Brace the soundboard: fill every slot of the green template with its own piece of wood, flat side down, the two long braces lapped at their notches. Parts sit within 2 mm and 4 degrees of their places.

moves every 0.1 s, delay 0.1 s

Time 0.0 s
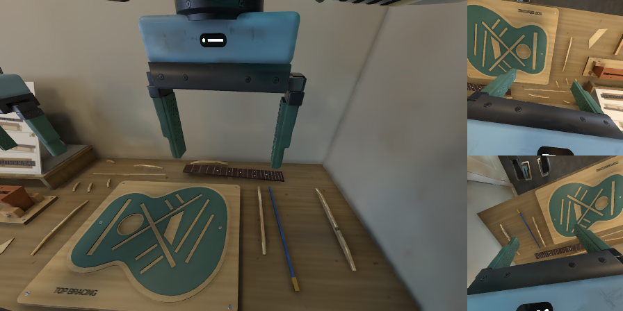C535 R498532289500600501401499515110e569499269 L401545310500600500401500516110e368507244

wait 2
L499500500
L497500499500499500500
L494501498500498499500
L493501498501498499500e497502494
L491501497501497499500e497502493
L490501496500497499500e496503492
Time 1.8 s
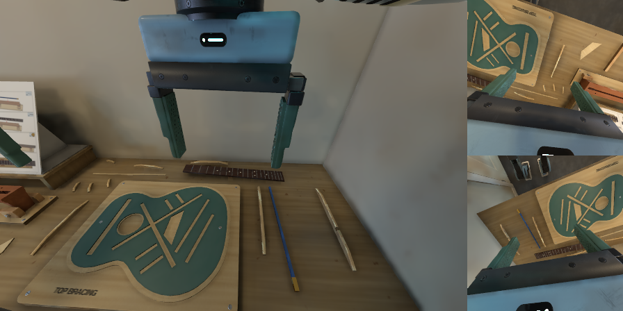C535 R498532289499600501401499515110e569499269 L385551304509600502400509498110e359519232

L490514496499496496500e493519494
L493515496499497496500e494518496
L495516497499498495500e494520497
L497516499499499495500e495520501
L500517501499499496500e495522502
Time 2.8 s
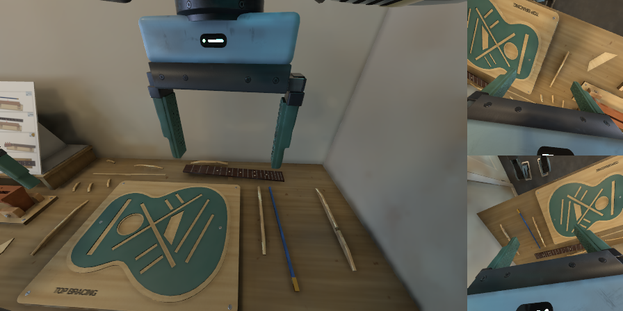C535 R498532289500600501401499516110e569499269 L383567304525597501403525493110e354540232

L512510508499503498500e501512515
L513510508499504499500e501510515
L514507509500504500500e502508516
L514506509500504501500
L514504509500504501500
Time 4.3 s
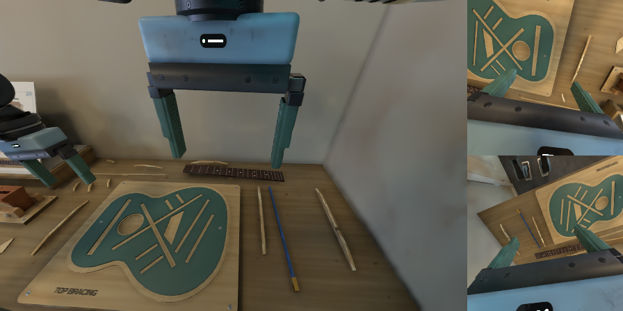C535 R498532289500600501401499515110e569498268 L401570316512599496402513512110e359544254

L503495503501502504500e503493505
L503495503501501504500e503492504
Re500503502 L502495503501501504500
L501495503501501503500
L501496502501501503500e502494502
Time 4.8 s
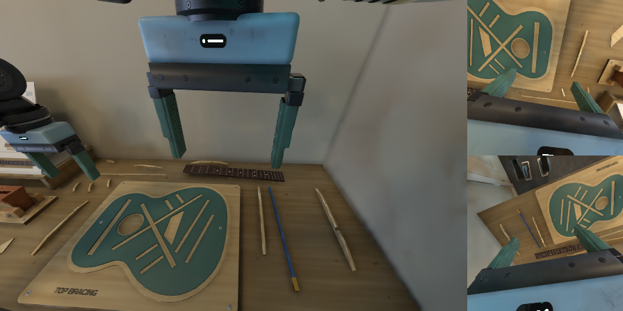C535 R498532289500600501401499516110e569499269 L403567318504600498401504515110e361539257

L501496502501500503500e501493500
L501497501
L500499500500500501500
L500499500
hold
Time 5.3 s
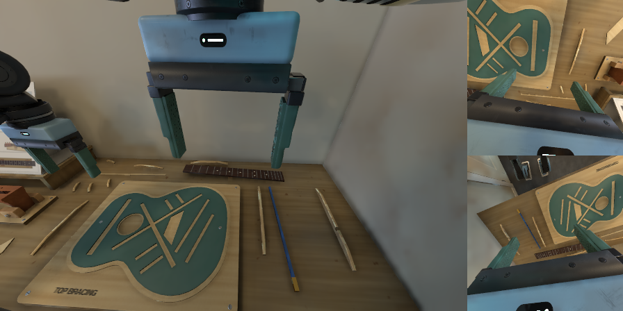C535 R498532289500600501401499515110e568499269 L403565319500600499401500515110e362537258

hold
hold
L491507496500502500460
L480515490500504500460
L470521484501506500460
L465524481501507500461
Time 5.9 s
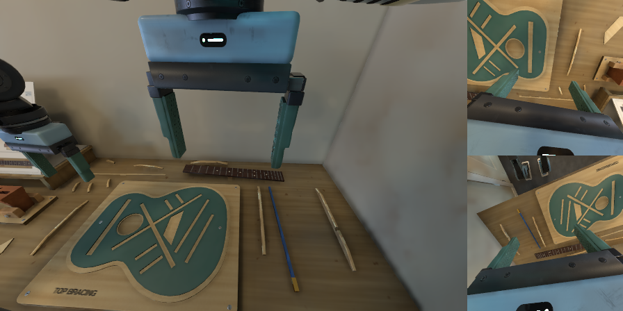C535 R498532289499600501401499515110e568499269 L399568317500600499402500518095e360539255

L462525480500508500500
L462524480500508500500
L461523479500508501500
L461523479500508501500
L461523479500508500500
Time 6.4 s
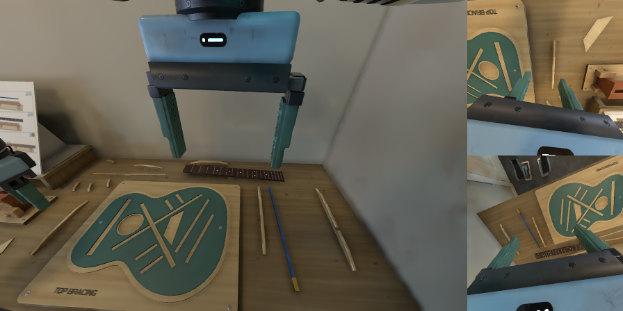C535 R498532289499600501401499515110e569499269 L382580307500600500405500531056e354551237

L461523479501508500500
L460522479501508501500
L460521480500508501500
L463520481500507501500
L467518482500507500500
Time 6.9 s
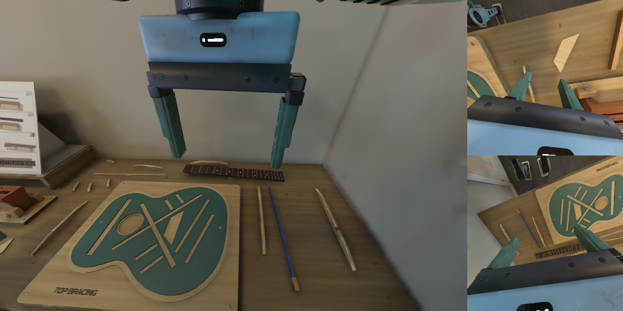C535 R498532289500600501401499515110e569499269 L358593295500600500411500547056e353559220

L475514486500505500500
L483510491500503501500
L491505496
hold
hold
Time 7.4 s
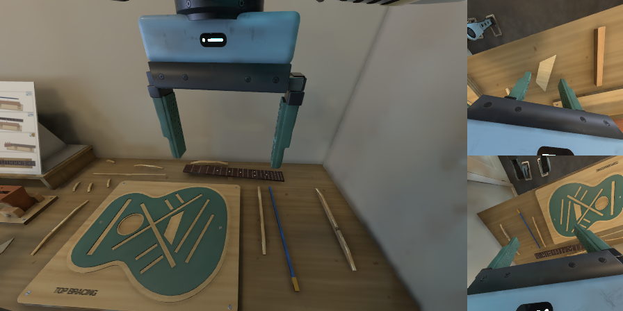C535 R498532289500600501401499515110e569499269 L347600289499600500415500553056e354560212

hold
L502508502
L504515503500501500495
L504518503
L502517501
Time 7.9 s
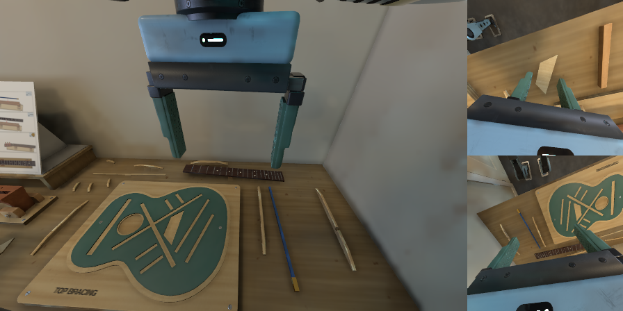C535 R498532289500600501401499515110e569499269 L347604289499600499416500554051e354560212

L501513500
L500508500500500500497
L500504500
L500503500
hold
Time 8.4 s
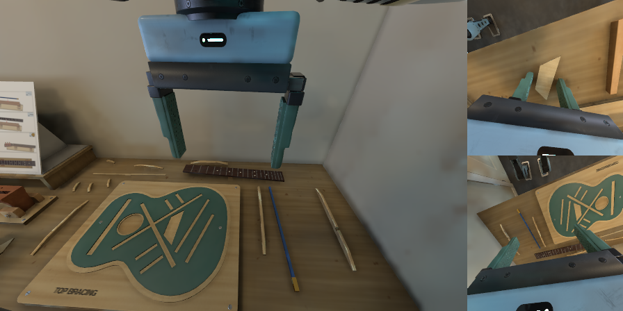C535 R498532289500600501401499515110e568499269 L348609290499600500416499554048e354560212

hold
L500502500500500499460
L500502500500500499460
L501502499500500499466
hold
hold
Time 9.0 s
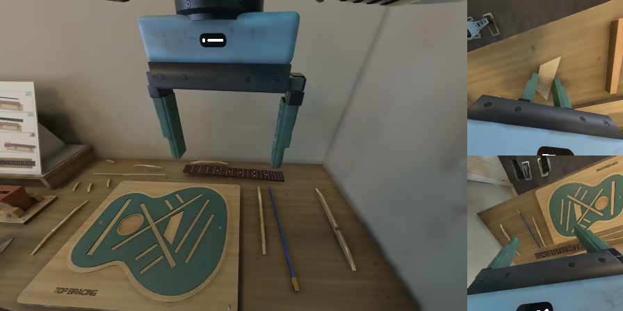C535 R498532289500600501401499515110e568499269 L348609290499600500416499554029e354560212

hold
L501488499
L504474500499503500500
L518469502500513500500e499498507
L534473503500524500500e499499507
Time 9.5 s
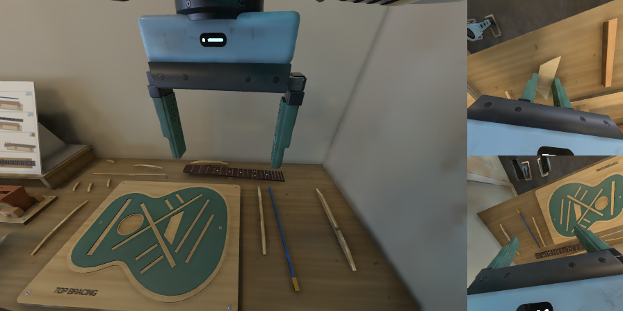C535 R498532289500600501401499516110e569499269 L349602290500600500418500558029e354559212

L543480503500530500500e499499508
L545486503500532500500e499497511
L546491503500532499500e499497513
L546493503500532499500e499495516
L546494503500532499500e499495518
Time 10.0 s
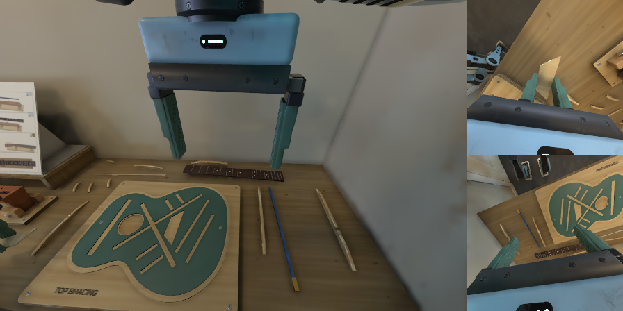C535 R498532289500600501401499515110e569499269 L372594291499600500462500592029e353559217

L546495503500532499500
L547496503500533499500
L546497503500533499500
L546498503500532499500
L546498503500532499500
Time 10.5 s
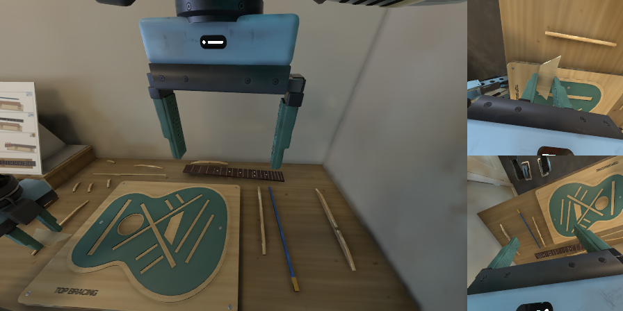C535 R498532289500600501401499515110e569499269 L397592293500600500522501598029e353554229

L546498503501532499500
L546499503501532499500
L546499503501532499500
L546499503500532499500
L545500503500532500500e520483542
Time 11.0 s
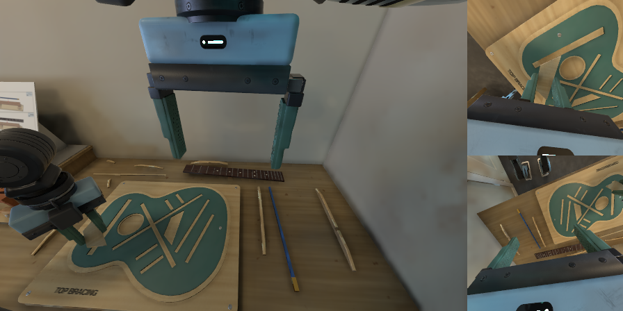C535 R498532289500600501401499515110e569499269 L422591295500600500573500568029e357547249

L545501503500532500500
L542501503501530499500
L537502503500526499500
L529501502500518499500
L521501502500510499500
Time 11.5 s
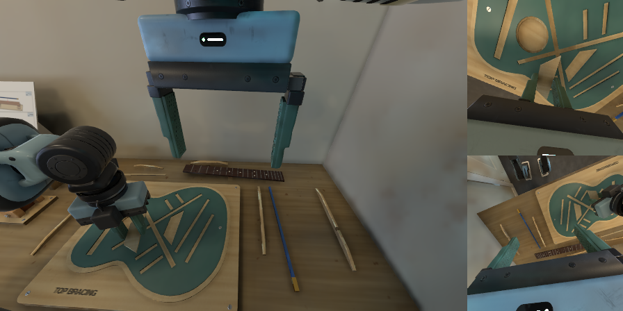C535 R498532289500600501401499515110e568499269 L444592297499600499598501520029e369539271

L511501501
L503501500500501500500
L500500500
hold
hold
B500502499
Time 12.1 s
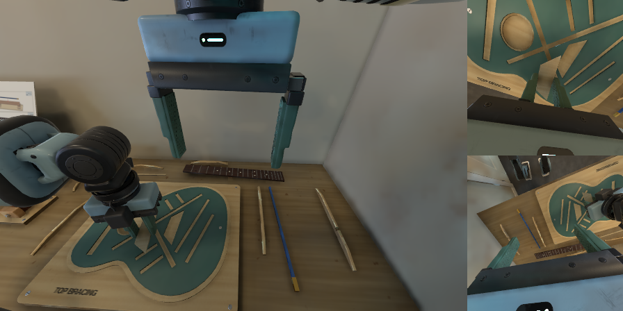C535 R498532289500600501401499515110e569499269 L448592297500600499599500515029e373538276

B499506498
B498511496
B497516494
B497520492
B496523491
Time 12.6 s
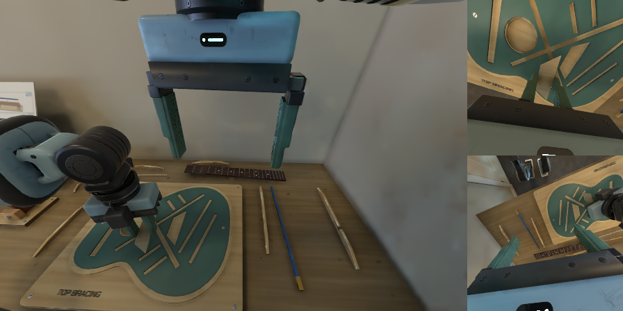C535 R498532289499600501401499515110e568499269 L448592297500600500599500515029e373538276

B495526490
B495530489
B495533488
B494535487
B494536486
